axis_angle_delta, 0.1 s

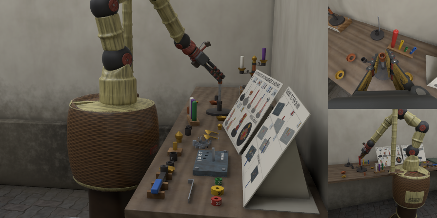R 293 564 196, 52 52 -68, 70 -71 -1, 20. Camera 945 -1457 499, -42 88 -22, 90 43 -1

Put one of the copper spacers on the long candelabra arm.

position: -0.1 0.0 -2.7; rotation: 0.80 -0.30 0.52 0.1; gripper: 0.0
